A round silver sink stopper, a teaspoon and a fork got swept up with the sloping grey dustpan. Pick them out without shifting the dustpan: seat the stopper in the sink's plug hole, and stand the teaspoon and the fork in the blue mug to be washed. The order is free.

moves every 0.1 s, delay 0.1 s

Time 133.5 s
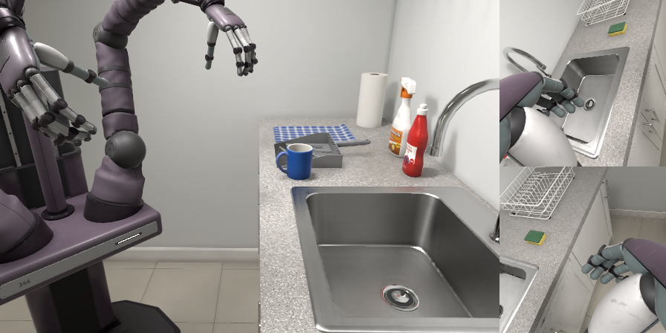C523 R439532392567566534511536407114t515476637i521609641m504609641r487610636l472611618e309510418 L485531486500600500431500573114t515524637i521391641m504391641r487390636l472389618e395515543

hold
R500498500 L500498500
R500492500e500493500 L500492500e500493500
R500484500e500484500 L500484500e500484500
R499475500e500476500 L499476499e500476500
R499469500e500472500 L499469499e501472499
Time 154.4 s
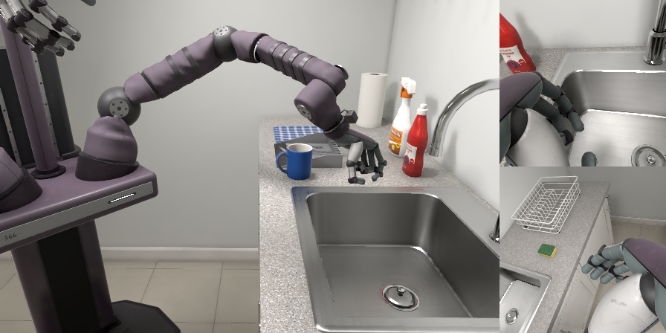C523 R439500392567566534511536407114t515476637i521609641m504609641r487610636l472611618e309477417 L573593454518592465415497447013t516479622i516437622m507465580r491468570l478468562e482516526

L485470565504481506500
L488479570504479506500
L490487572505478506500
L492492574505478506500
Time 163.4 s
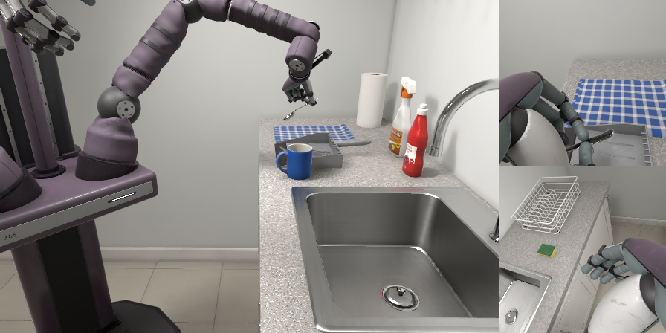C523 R439500392567566534511536407114t515476637i521609641m504609641r487610636l472611618e309477417 L551569549546585528545505411000t516469621i518451623m507463567r490464559l478466554e457491532

L483490445504495489500
L484494448504495490500t501498500i500504497
L485496451503496491500
L487496455503496492500
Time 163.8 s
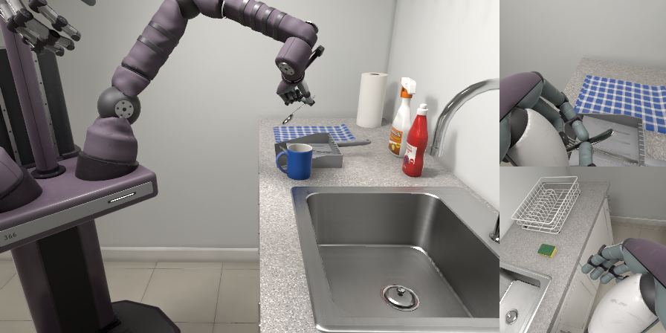C523 R439500392567566534511536407114t515476637i521609641m504609641r487610636l472611618e309477417 L547566532554577534551502414000t517469621i517451623m507463567r490464559l478466554e457490528

L487497459502497493500
L488497463502497493500
L490498467502497494500
L491498472502497495500
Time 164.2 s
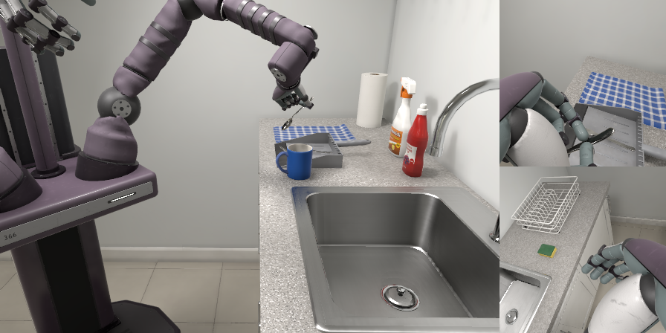C523 R439500392567566534511536407114t515476637i521609641m504609641r487610636l472611618e309477417 L543565519559572538554500416000t517469621i517451623m507463567r490464559l478466554e460491525

L494499481
L496499490
L498498497500500499500t500496499i501504498
hold
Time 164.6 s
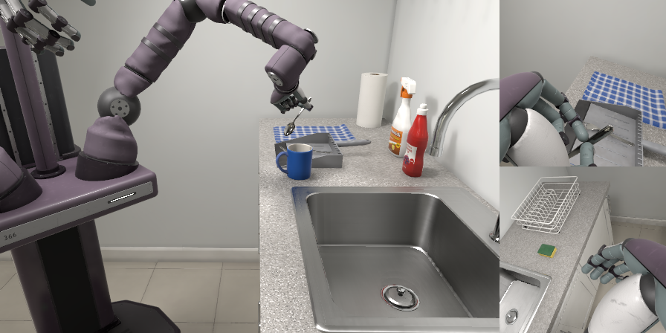C523 R439500392567566534511536407114t515476637i521609641m504609641r487610636l472611618e309477417 L542565515560570539555500417000t517469622i518453621m507463567r490464559l478466554e462492524

hold
L498499500
L501501501
L507505504
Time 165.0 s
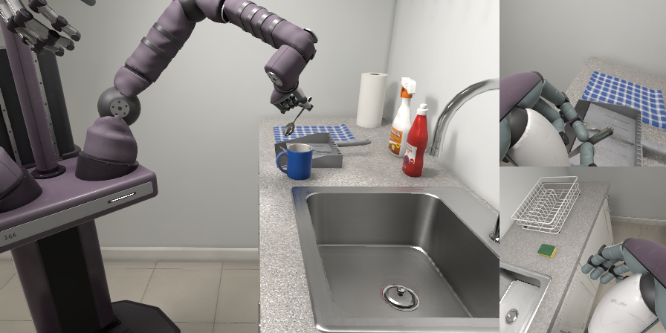C523 R439500392567566534511536407114t515476637i521609641m504609641r487610636l472611618e309477417 L542565515560570539555500416000t517469622i518453621m507463567r490464559l478466554e462492524

L515510507
L521514509
L524517510
L524520510e521521505
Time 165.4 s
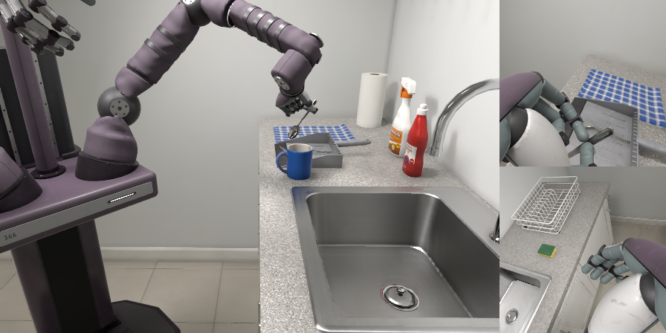C523 R439500392567566534511536407114t515476637i521609641m504609641r487610636l472611618e309477417 L548569517560570539555500417000t517469622i518453621m507463567r490464559l478466554e467496524

L517523507t500495498i500502500e519520505
L505526502
L494528497
L486528493
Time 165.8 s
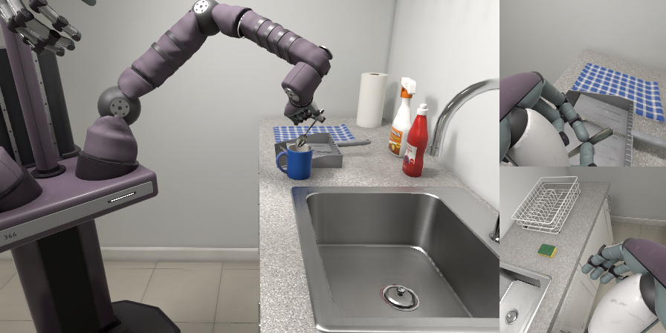C523 R439500392567566534511536407114t515476637i521609641m504609641r487610636l472611618e309477417 L552578518560570539555500417000t517469622i518453622m507463567r490464559l478466554e472502526

L482528492
L480528491
L479526491
L479523491
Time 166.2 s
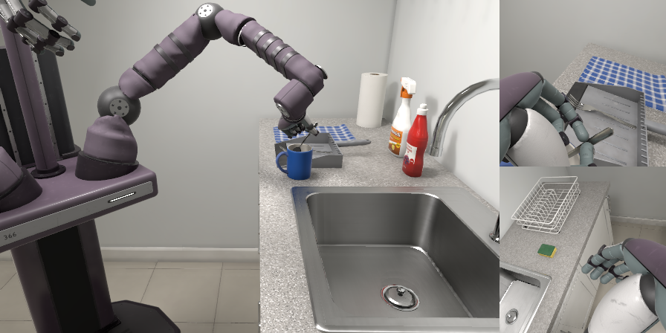C523 R439500392567566534511536407114t515476637i521609641m504609641r487610636l472611618e309477417 L547587516560569539555500416000t517469622i518452622m507463567r490464559l478466554e475505525

L481519491
L483515492
L487510494
hold
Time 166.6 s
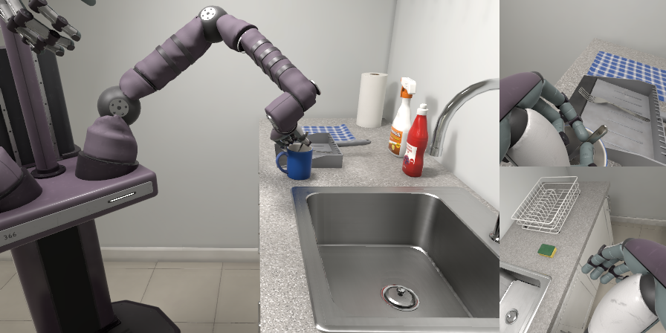C523 R439500392567566534511536407114t515476637i521609641m504609641r487610636l472611618e309477417 L542593513560569539555500416000t517469622i517452623m507463567r490464559l478466554e476506525

L496502499
hold
hold
hold
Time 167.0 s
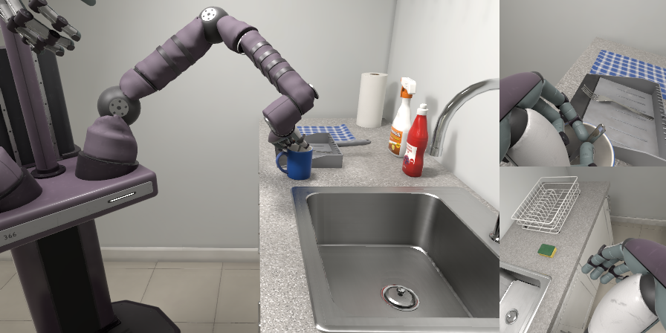C523 R439500392567566534511536407114t515476637i521609641m504609641r487610636l472611618e309477417 L541594513560570539555500416000t517469622i517452623m507463567r490464559l478466554e476507525

Lt500496498
Lt500499499i500501499
Lt500501500i500499500
Lt500503500i500497500
Lt499506501i499495500
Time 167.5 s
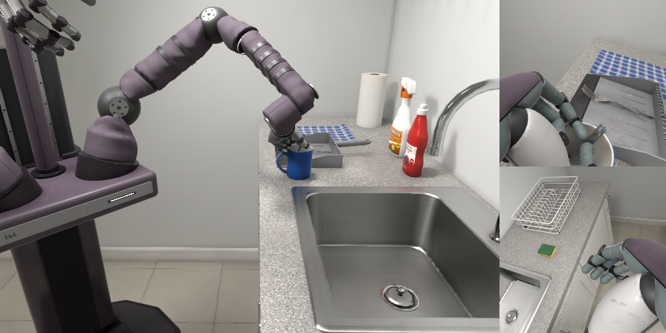C523 R439500392567566534511536407114t515476637i521609641m504609641r487610636l472611618e309477417 L541594513560570539555500416000t517470622i517451623m507463567r490464559l478466554e476507525

Lt499508501i499489500m500501505r500502505l500502504
Lt499505500i499491500m500502509r500502506l500502506
Lm500502509r501501507l500501506
Lt500500499m500501507r501502506l500501504
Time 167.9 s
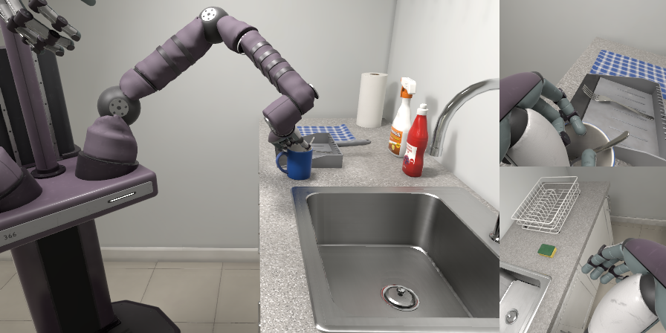C523 R439500392567566534511536407114t515476637i521609641m504609641r487610636l472611618e309477417 L541594513560570539555500416009t516477623i516441623m507464572r490466563l478468557e476507525

Lr501502505l500501503
hold
hold
L494488497
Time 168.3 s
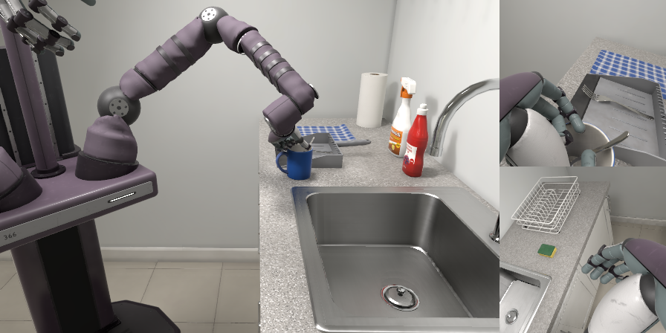C523 R439500392567566534511536407114t515476637i521609641m504609641r487610636l472611618e309477417 L541594513560570539555500416010t516477622i516440623m507465579r492468570l478469562e476507525

L490477495m500500501e489488501
L488464496500501502500
L489458501499503505500
L498465514497507510500
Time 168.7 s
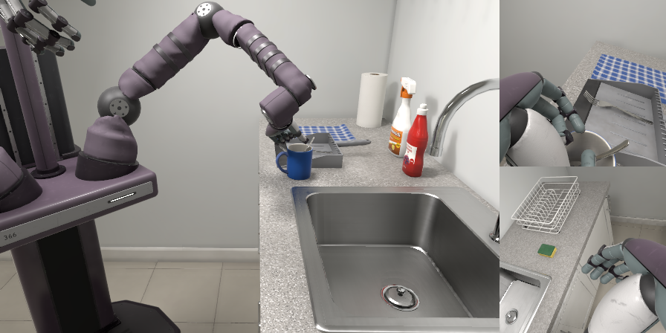C523 R439500392567566534511536407114t515476637i521609641m504609641r487610636l472611618e309477417 L538585512559571538554501416010t516477622i516440623m507465580r492468570l478469562e471501525

L507477527496511514500
L516489537495513517500
L520494541495514518500
L521496543495514519500
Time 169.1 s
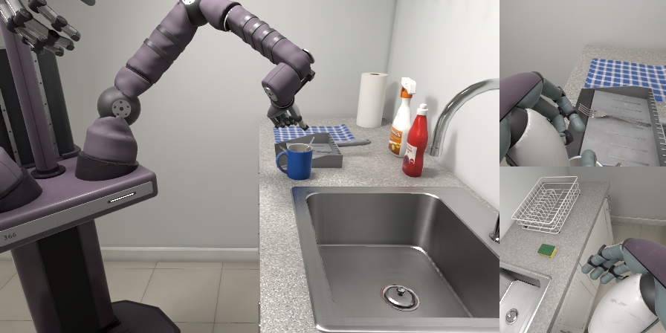C523 R439500392567566534511536407114t515476637i521609641m504609641r487610636l472611618e309477417 L542580521550582528543505410010t516477622i516440623m507465580r492468570l478469562e463494528

L521496543495514519500e490498515
L521498543494515519500e495503517
L522500543494515518500
L523508543494515518500
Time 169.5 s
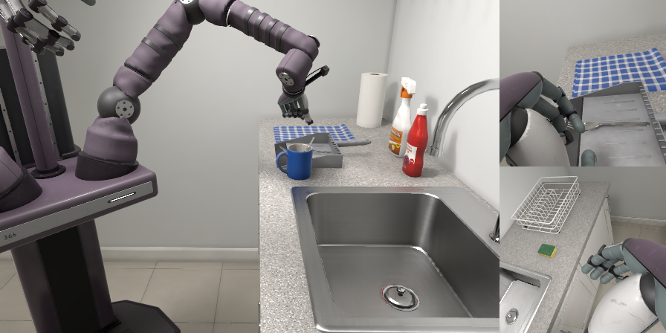C523 R439500392567566534511536407114t515476637i521609641m504609641r487610636l472611618e309477417 L548580534534593515526506404010t516477622i516440623m507465580r492468570l478469562e460494533

L523516543495515518500
L523529543495514518500
L521539542495513517500
L519546536496511514500
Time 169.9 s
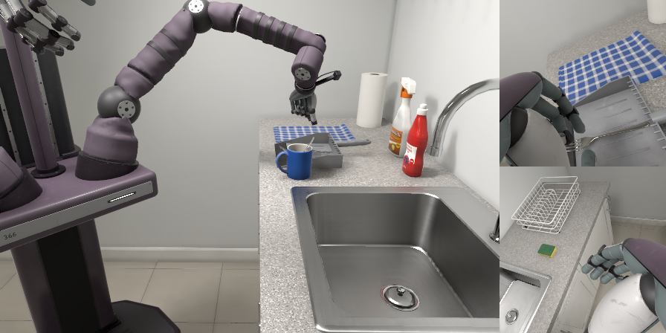C523 R439500392567566534511536407114t515476637i521609641m504609641r487610636l472611618e309477417 L555589547516599506510504401010t516477622i516440623m507465580r492468570l478469562e466503540

L516547530497509511500
L512544524498507508500
L510539520498506507500
L508534518498505505500
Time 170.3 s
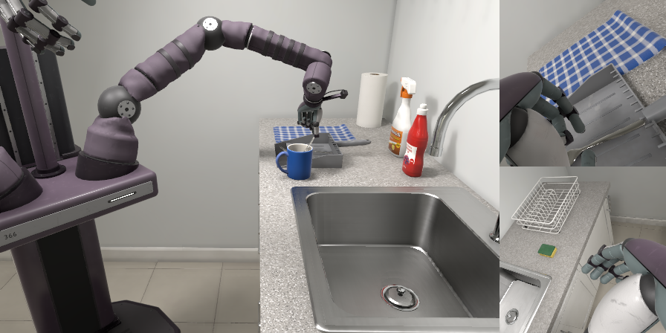C523 R439500392567566534511536407114t515476637i521609641m504609641r487610636l472611618e309477418 L559602555505600502501502400010t516477622i516440623m507465580r492468570l478469562e471513544

L507528514499504504500
L504518509
L502509504500501501500
L500502502
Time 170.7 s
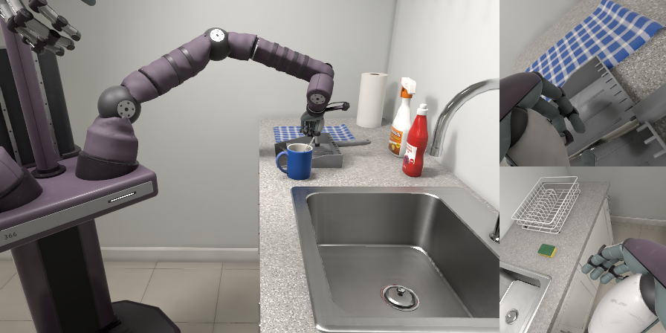C523 R439500392567566534511536407114t515476637i521609641m504609641r487610636l472611618e309477418 L562611560500600500497500400010t516477622i516440623m507465580r492468570l478469562e475521546

hold
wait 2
L499500500500501500500
L500502501e501506503
L500504501
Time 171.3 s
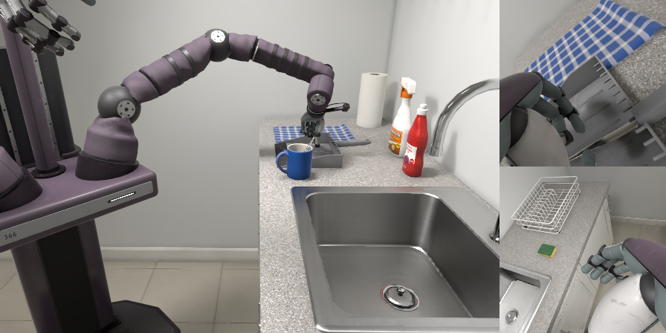C523 R439500392567566534511536407114t515476637i521609641m504609641r487610636l472611618e309477418 L562611560500600500496500400010t516477622i516440623m507465580r492468570l478469562e476522546

L501505502500501500500
L501506502500501500500
L501506502
L500506501500501500500
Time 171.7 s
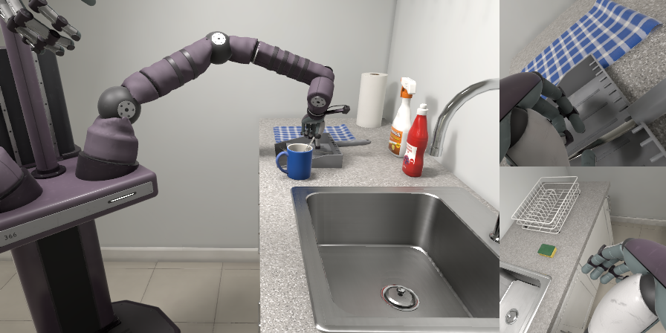C523 R439500392567566534511536407114t515476637i521609641m504609641r487610636l472611618e309477417 L562614560500600500496500400010t516477622i516440623m507465580r492468570l478469562e476524547

L500506501
L499506500
L499506500
L499506500
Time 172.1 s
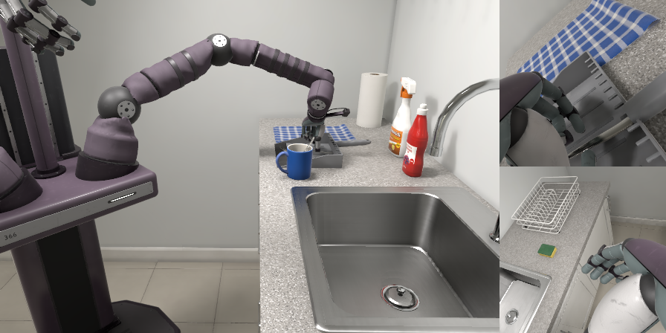C523 R439500392567566534511536407114t515476637i521609641m504609641r487610636l472611618e309477417 L563616561500600500495500400010t516477622i516440623m507465580r492468570l478469562e477525547

L499507500
L499507500
L499507500
L499506500
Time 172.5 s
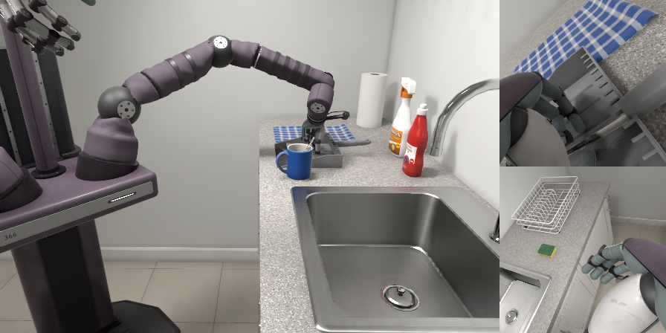C523 R439500392567566534511536407114t515476637i521609641m504609641r487610636l472611618e309477417 L563619561500600500495500400010t516477622i516440623m507465580r492468570l478469562e477527547

L499506500
L498508500
L499499500
Lt500500501i499499501
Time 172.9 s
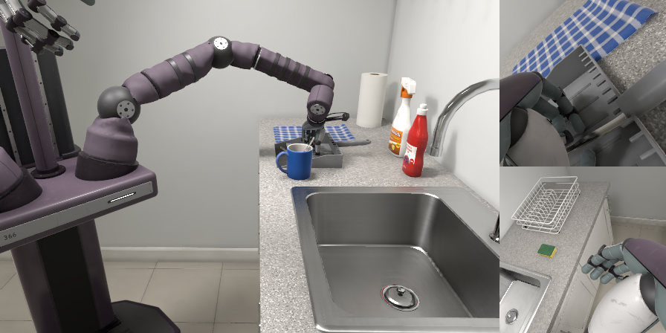C523 R439500392567566534511536407114t515476637i521609641m504609641r487610636l472611618e309477417 L563619561500600500495500400009t516477621i516440622m507465580r492468570l478469562e478527547

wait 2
L498499499
hold
Lt501495500i501504500
hold
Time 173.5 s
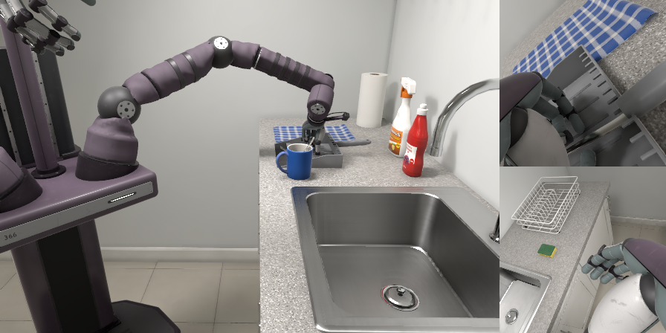C523 R439500392567566534511536407114t515476637i521609641m504609641r487610636l472611618e309477417 L563619561500600500495500400009t516476622i516440623m507465580r492468570l478469562e477527547

L498500500i501505500
Lt500498500i500505500
hold
Lt500499500i500504500
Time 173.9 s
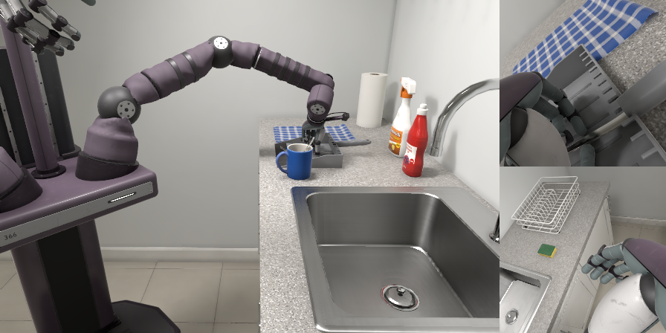C523 R439500392567566534511536407114t515476637i521609641m504609641r487610636l472611618e309477417 L563619561500600500495500400000t517471622i517446622m507465580r492468570l478469562e477527547

Lt500498500i500504500
Lt500497500i500504500
Lt500501500i500501500
Lt500499499i500502499m499499498r500500499l500499499
Lt500498498i501503498m500500496r500500496l500500497
Lt501496499m500500496l500500497
Lt500496499i500504499m500500496r500500496l500500497
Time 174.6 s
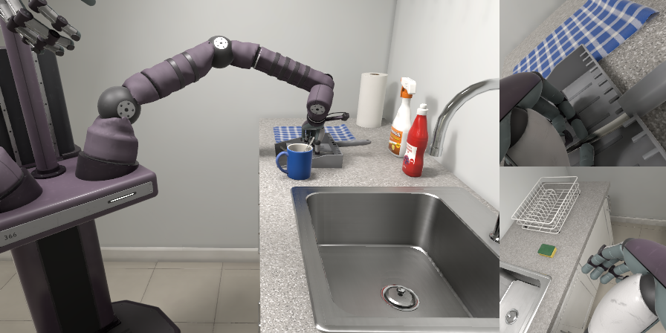C523 R439500392567566534511536407114t515476637i521609641m504609641r487610636l472611618e309477417 L562619561500600500495500400000t517470621i517449622m507465577r492468567l478468560e477527547

Lm500500496r500499496l500499497
Lm500500496l500499497
Lm500500496r500499497l500499497
L499499500m500500496r499499497l500499497
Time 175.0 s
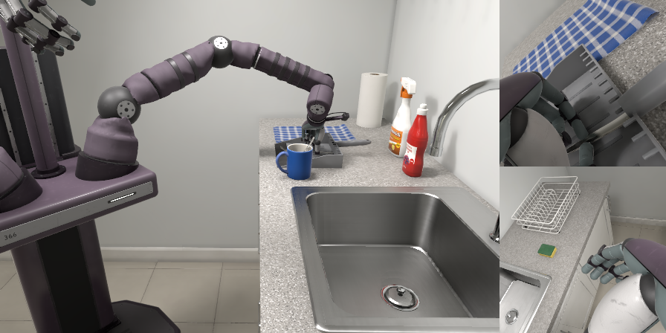C523 R439500392567566534511536407114t515476637i521609641m504609641r487610636l472611618e309477417 L563619561500600500495500400000t517469621i517450622m507465572r492467563l478467556e477527547

L498497500
L496494500m500498498r500498498l500499499
L492489500
L490484500
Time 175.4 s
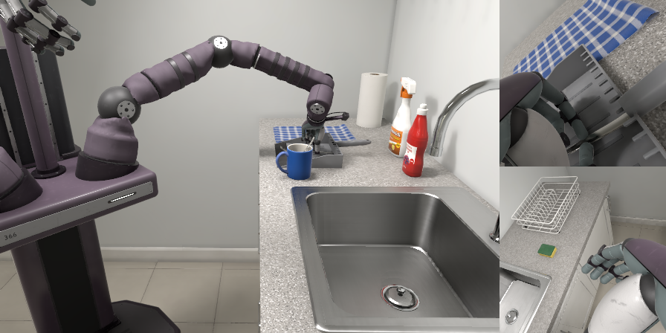C523 R439500392567566534511536407114t515476637i521609641m504609641r487610636l472611618e309477417 L562619561500600500495500400000t517469621i517450623m507464568r491465560l478466554e477525547

L488478500500499499500t501496499i501504498l499499499
L488472500501498498500
L488465500501497496500
L488460500502496495500
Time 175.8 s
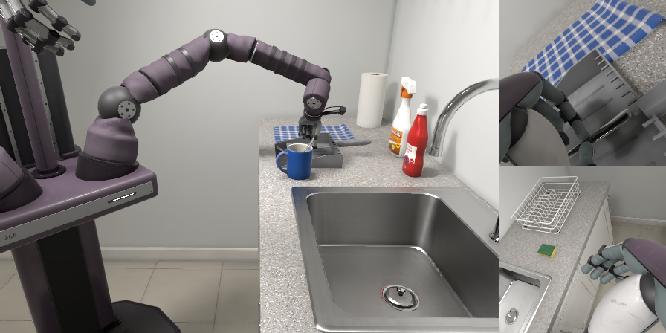C523 R439500392567566534511536407114t515476637i521609641m504609641r487610636l472611618e309477417 L559612561501600501496501400000t517469621i517450623m507463568r491465559l477465553e472518547

L488455498502495493500
L489450495502493491500
L490444492503491489500
L491439489503490487500
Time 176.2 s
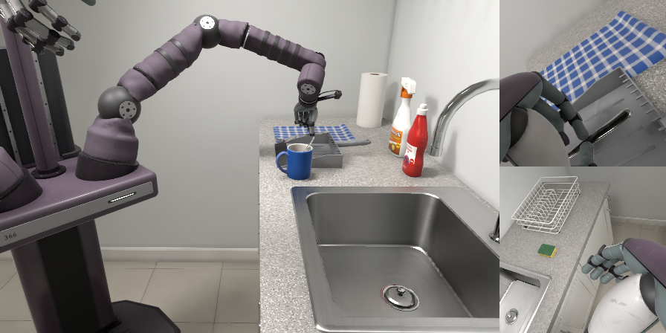C523 R439500392567566534511536407114t515476637i521609641m504609641r487610636l472611618e309477417 L556597560510599503502503400000t517469621i517450623m507463568r491465559l477465553e465507545

L491436486504489486500
L492433485504489485500e475466480
L491433481504488485500e476468478
L491434478505487484500e477470477
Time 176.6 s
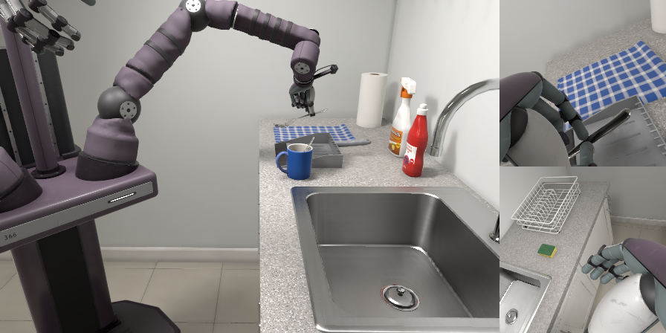C523 R439500392567566534511536407114t515476637i521609641m504609641r487610636l472611618e309477417 L554577556525596509515506401000t517469621i517450623m507463568r491465559l477465553e457495538

L489440472505487484500e479472475
L488447466505487483500e481477475
L486457460504487484500
L486466456504488484500
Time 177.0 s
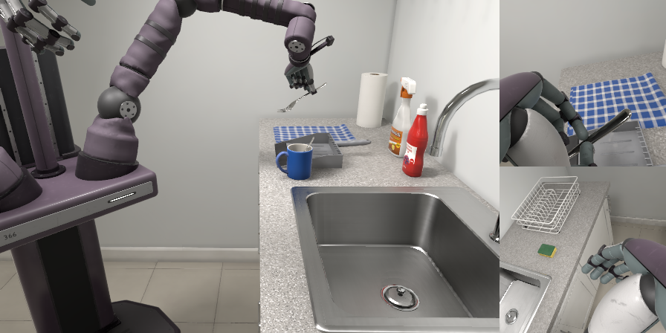C523 R439500392567566534511536407114t515476637i521609641m504609641r487610636l472611618e309477417 L552558548540589519530506405000t517469621i517450623m507463568r491465559l477465553e451487530

L485475453504488485500
L485483452504489486500
L486489454504490488500
L487494456503492489500
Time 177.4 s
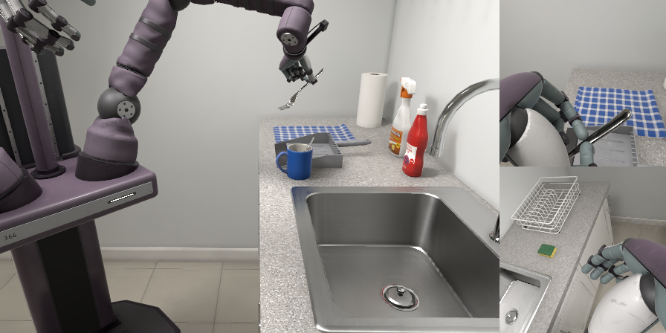C523 R439500392567566534511536407114t515476637i521609641m504609641r487610636l472611618e309477417 L548549533552581529543504410000t517469621i517450623m507463568r491465559l477465553e450485526

L488496460503493490500
L488497463502493491500
L489497467502494492500
L490497470502494493500
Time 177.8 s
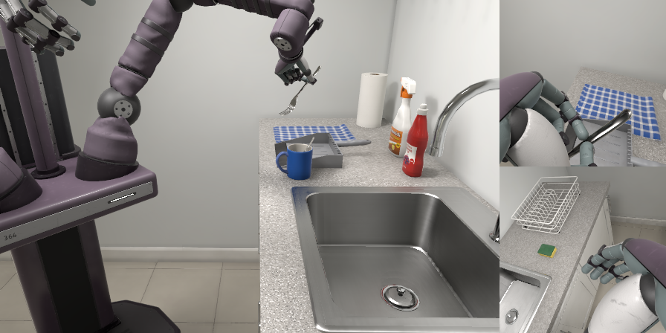C523 R439500392567566534511536407114t515476637i521609641m504609641r487610636l472611618e309477417 L545548521558573536551502414000t517469621i517450623m507463568r491465559l477465553e454486524

L493498478
hold
L498499495500499499500
L498499499
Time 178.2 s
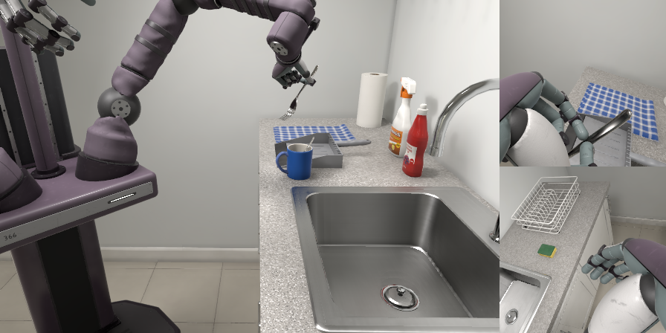C523 R439500392567566534511536407114t515476637i521609641m504609641r487610636l472611618e309477417 L543547514560570539555500416000t517469621i517450623m507463568r491465559l477465553e456488523

hold
hold
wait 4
L500504500502502496500
L502510500504505492500
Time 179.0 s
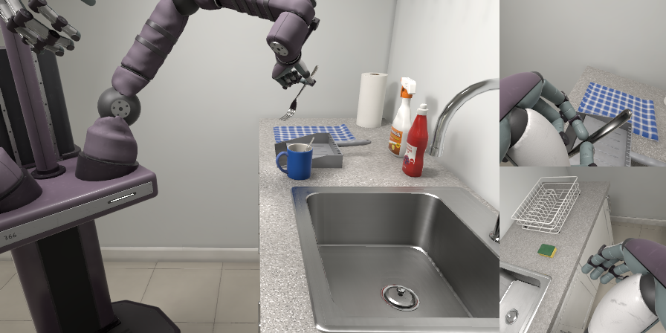C523 R439500392567566534511536407114t515476637i521609641m504609641r487610636l472611618e309477417 L543548514560570539555500416000t517469621i517450623m507463568r491465559l477465553e456488523

L505516500506508488500e501501503
L507519500507509486500
L508521500507510484500
L508521500508510484500
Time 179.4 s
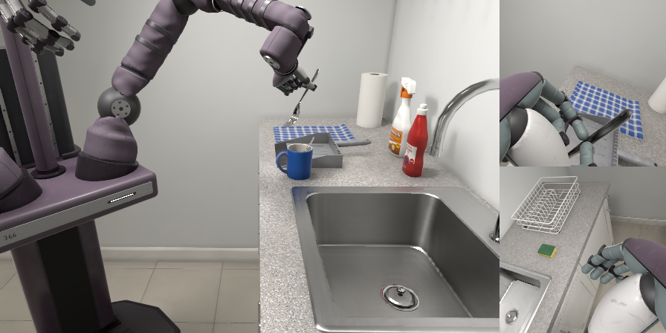C523 R439500392567566534511536407114t515476637i521609641m504609641r487610636l472611618e309477417 L546552514571559538548499412000t517469621i517450623m507463568r491465559l477465553e457488524

L508521500508510483500
L508522500508510484500
L507525499507510485500
L506529499506509487500
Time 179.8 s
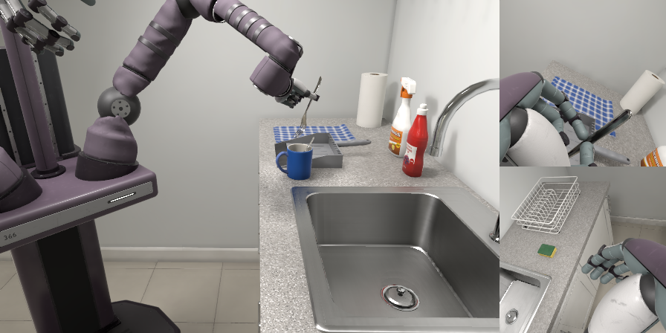C523 R439500392567566534511536407114t515476637i521609641m504609641r487610636l472611618e309477417 L550558514585541534538499407000t517469622i517450623m507463568r491465559l477465553e461492524

L503533499504506491500
L500536499
L497537499e525525504
L496538500e524526504
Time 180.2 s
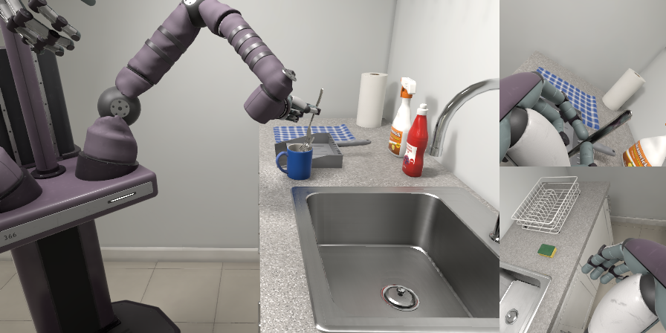C523 R439500392567566534511536407114t515476637i521609641m504609641r487610636l472611618e309477417 L552569513590531530531500405000t517469622i517450623m507463568r491465559l477465553e469499525

L496536499e522526504
L497533500
L497527499
L497521500
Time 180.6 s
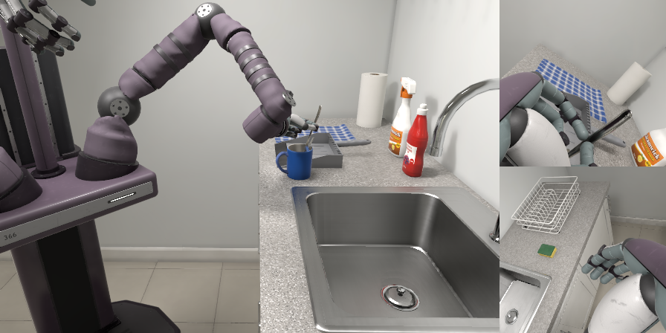C523 R439500392567566534511536407114t515476637i521609641m504609641r487610636l472611618e309477417 L551581513590531530531500405000t517469622i518451622m507463568r491465559l477465553e476506526

L498513500
L498506500
hold
hold
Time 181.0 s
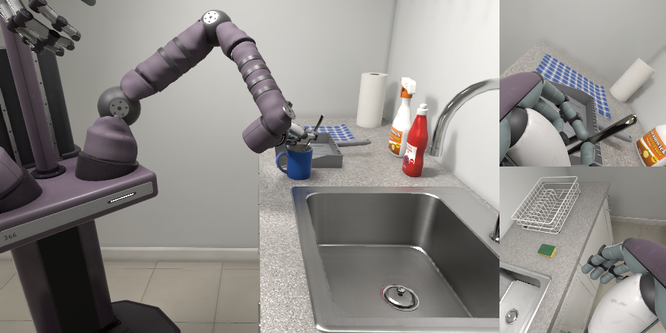C523 R439500392567566534511536407114t515476637i521609641m504609641r487610636l472611618e309477417 L551585513590531530531500405000t518469622i518451622m507463568r491465559l477465553e477509526

hold
hold
hold
Lt500498499i500501499
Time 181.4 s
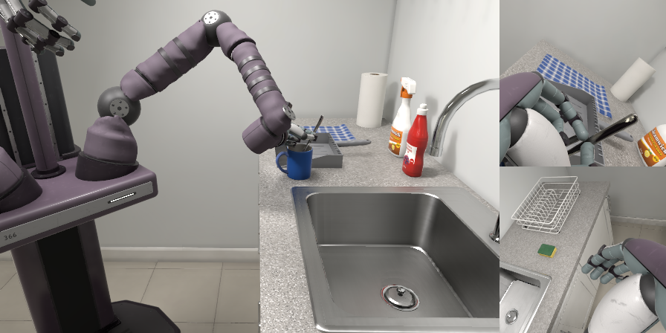C523 R439500392567566534511536407114t515476637i521609641m504609641r487610636l472611618e309477417 L551585513590531530531500405000t517469622i518451622m507463568r491465559l477465553e477509526

Lt501500500i500501500
Lt500502500i500498500
Lt500505501i500495500
Lt499509501i499489500m500501503r500501503l500501502
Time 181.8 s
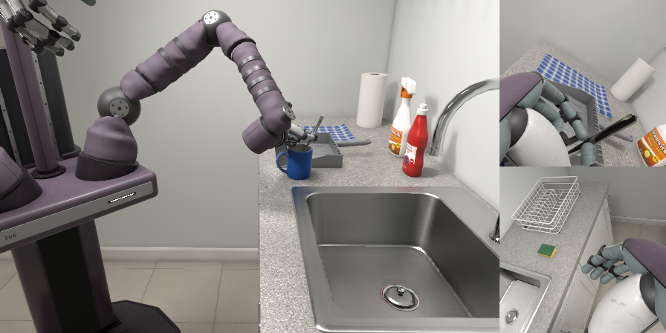C523 R439500392567566534511536407114t515476637i521609641m504609641r487610636l472611618e309477417 L551585513590531530531500405000t518471622i518449622m507463568r491465559l477465553e477509526

Lt498506500m500501507r500502506l501502505
Lt499502499i499494501m500500507r500503508l501501506
Lt499499499i499498501m500501507r500502506l500501506
Lm500501505r500501504l500501504
